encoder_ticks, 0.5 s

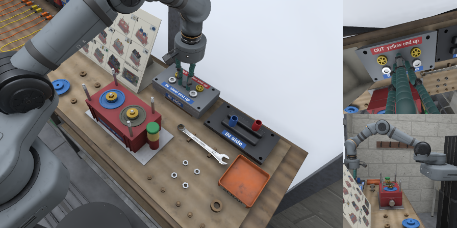R joints -28 41 56 71 -16 62 -59, 654 -29 940, 1 0 -100, 49 -87 0, 29. Torso joints 838. Base. Camera 155 -365 1560, 46 37 -81, 65 -76 2
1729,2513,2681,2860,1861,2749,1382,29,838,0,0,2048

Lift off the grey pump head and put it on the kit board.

1730,2512,2685,2860,1862,2744,1383,43,839,0,0,2048
